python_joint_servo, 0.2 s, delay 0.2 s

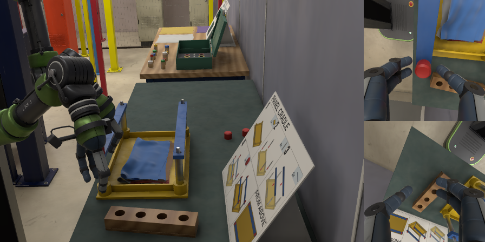R joints 20 -3 130 -21 -92 -153, 421 -386 197, 0 0 -100, -59 81 0, 41, tips 0 -30 145, 12 29 147, -12 29 146. L joints -59 13 104 -31 -97 -130, 368 -157 158, -7 1 -100, 100 2 -7, 43, tips 0 30 145, 12 -30 146, -12 -30 146. Torso joints 717. Base. Camera 671 -1145 668, -7 91 -40, 100 6 -4
right.servo_j([0.346, -0.044, 2.272, -0.367, -1.614, -2.676])
right.gripper.move(0.041)
right.move_thumb(0.000, -0.030, 0.145)
right.move_index(0.012, 0.029, 0.147)
right.move_middle(-0.012, 0.029, 0.146)
left.servo_j([-1.025, 0.233, 1.813, -0.544, -1.685, -2.268])
left.gripper.move(0.043)
left.move_thumb(0.000, 0.030, 0.145)
left.move_index(0.012, -0.030, 0.146)
left.move_middle(-0.012, -0.030, 0.146)
torso.move(0.717)
base.move(0.000, 0.000, 0.000)

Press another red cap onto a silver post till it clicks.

right.gripper.move(0.042)
right.move_thumb(0.000, -0.029, 0.146)
left.servo_j([-1.027, 0.269, 1.871, -0.552, -1.765, -2.316])
